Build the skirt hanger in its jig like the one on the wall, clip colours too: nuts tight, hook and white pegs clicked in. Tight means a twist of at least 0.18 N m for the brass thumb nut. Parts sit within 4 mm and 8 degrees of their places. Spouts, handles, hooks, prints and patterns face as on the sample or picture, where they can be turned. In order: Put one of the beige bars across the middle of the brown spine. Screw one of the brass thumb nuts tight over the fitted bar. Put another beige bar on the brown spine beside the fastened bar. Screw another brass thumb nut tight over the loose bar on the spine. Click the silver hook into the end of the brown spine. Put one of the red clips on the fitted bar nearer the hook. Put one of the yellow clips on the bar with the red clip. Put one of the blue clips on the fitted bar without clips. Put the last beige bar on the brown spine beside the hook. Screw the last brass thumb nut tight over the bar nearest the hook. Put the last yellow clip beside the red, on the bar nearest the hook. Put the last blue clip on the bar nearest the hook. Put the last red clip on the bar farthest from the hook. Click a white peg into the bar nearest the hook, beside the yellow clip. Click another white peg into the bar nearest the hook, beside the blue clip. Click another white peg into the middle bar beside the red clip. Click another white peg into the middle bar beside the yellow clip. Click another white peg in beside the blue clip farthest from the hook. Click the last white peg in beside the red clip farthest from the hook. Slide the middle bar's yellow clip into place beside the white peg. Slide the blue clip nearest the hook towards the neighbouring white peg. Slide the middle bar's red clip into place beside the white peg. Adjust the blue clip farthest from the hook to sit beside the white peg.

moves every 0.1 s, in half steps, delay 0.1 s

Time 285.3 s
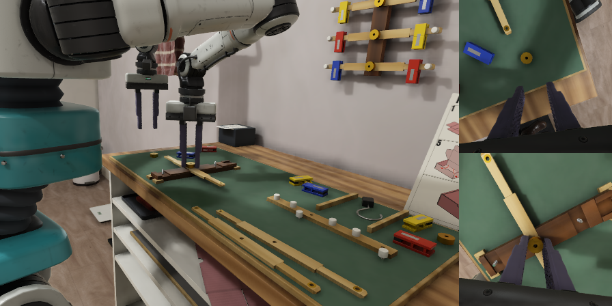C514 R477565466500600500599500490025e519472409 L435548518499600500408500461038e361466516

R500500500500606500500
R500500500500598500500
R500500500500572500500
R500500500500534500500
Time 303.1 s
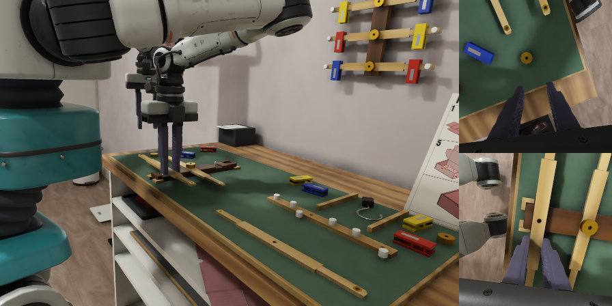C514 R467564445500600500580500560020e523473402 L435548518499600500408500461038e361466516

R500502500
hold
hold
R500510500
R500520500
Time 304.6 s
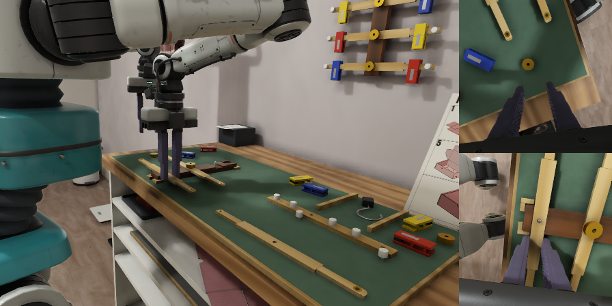C514 R467567445500600500580500560020e523475403 L437552515498600500407499463038e364473518

L519528474500498497500e515566505
L516524479500496497500e508560503
L512518486500496497500e507554499
L509512492e504538499
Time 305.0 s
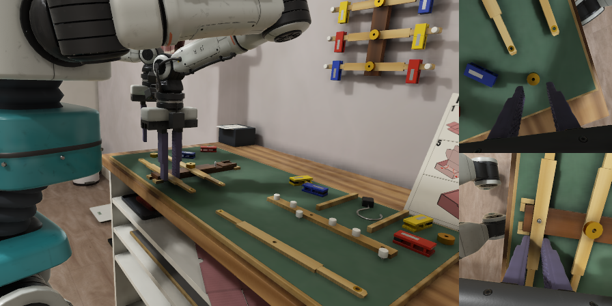C514 R466567445500600500580500560020e523475403 L441558509499600500407499462038e367487519

R500502500 L504508496499498499500e504518499
hold
hold
hold
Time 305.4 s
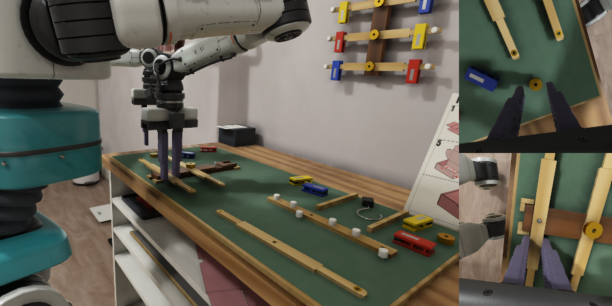C514 R467567445500600500580500560020e523475403 L442560508500600500408500461038e368492519

hold
L500522500500492500500
L500544500500486500500
L499548501
L500538500
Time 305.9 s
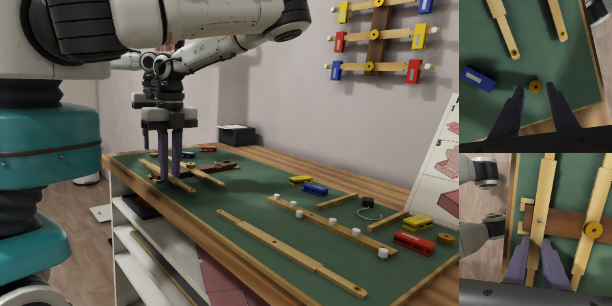C514 R467567445500600500580500560020e523475403 L442564508500600500410500456038e368494519

L500522500
hold
hold
hold
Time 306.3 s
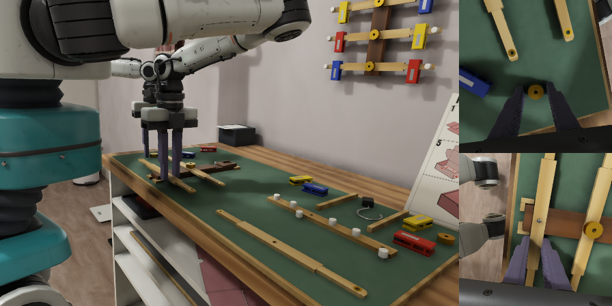C514 R467567445500600500580500560020e523475403 L442570508500600500411500455038e368497519

R500500500500500500516 L500500500500498500462
hold
hold
hold
hold
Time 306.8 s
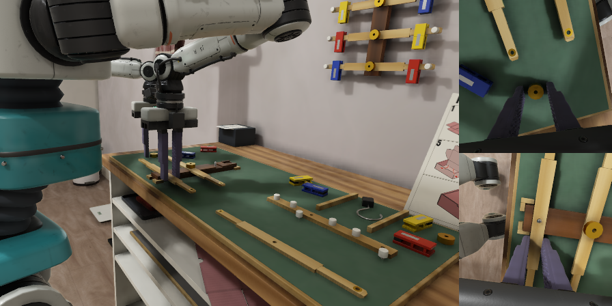C514 R467567445500600500580500560020e523475403 L442570508500600500411500454038e368497519

hold
hold
hold
R503486500 L500484500
R507462499 L501458499
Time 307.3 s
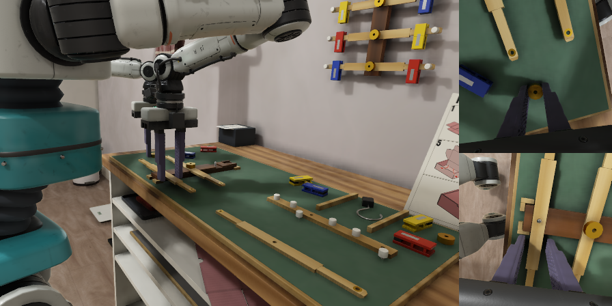C514 R467567445500600500580500560036e523475403 L442570508500600500411500454023e368497519

R533448494500508500500 L506438480
R574454483500520500500 L517430448
R604472477501526501500 L528442416501502501500e548472496
R618490474501530501500 L535470394e567484490
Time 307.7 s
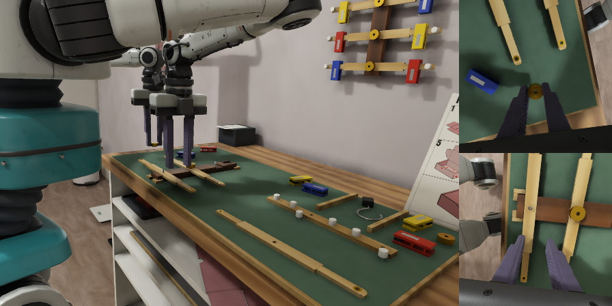C514 R475558444500600500584500554036e527471393 L444558503501600500411500454023e370492519

R623500473500530500500 L538492385500502500500e576492484
R623506473501530499500e512512410 L541500383
R621506474501530499500 L541500383
R623502476501532499500 L539498384
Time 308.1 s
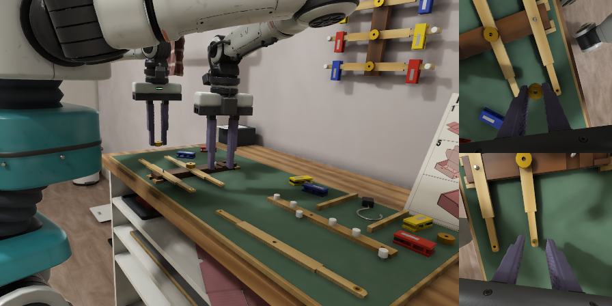C514 R501557438499600501594501534036e532473370 L452554479500600501410500456023e387490515

R623504473500532500500 L533500398499502499500
R623504473501530499500 L527500420
R621504474501530499500 L516500450
R623504476501530499500e498504480 L506500480
